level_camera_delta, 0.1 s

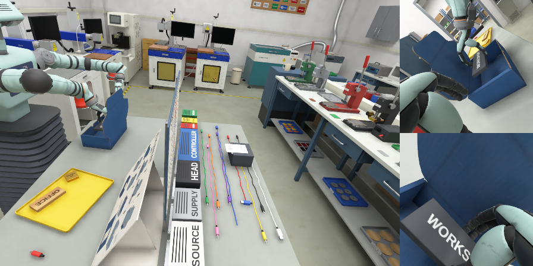R -462 589 1022, 1 100 0, 100 -1 -7, 50, tips 13 6 105, 18 68 105, 3 68 105. L -473 539 1277, 7 97 -25, -27 25 93, 76, tips 13 5 104, 18 -83 105, 4 -84 106. Base. Camera 1538, 5 51 86, 99 -11 0

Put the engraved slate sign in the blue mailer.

R500517501500500500485t501522498i500487498m500493499 L500500500500500500501t500500500i500500500m500500500
